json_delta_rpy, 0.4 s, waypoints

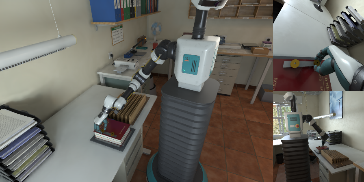R 379 -462 97, 0 1 -100, 94 -33 0, 17, tips 15 30 124, 24 62 126, 6 62 125, -10 42 56, -22 42 51. Base. Camera 882 180 864, -71 -48 -51, -54 84 -4

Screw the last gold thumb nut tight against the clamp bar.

{"arm": {"position": {"x": 0.3, "y": 0.0, "z": 0.6}, "rotation": {"roll": -0.4, "pitch": 0.0, "yaw": -48.4}, "grip": 0.02, "thumb": {"thumb_x": 2.4, "thumb_y": 20.9, "thumb_z": -7.0}, "index": {"index_x": -2.2, "index_y": -12.5, "index_z": -4.2}, "middle": {"middle_x": -0.8, "middle_y": -9.6, "middle_z": -3.8}, "ring": {"ring_x": 0.5, "ring_y": -1.2, "ring_z": 1.0}, "little": {"little_x": 0.9, "little_y": -1.3, "little_z": 1.0}}, "base": {"forward": -0.1, "left": 0.0, "turn_left": 0.0}}
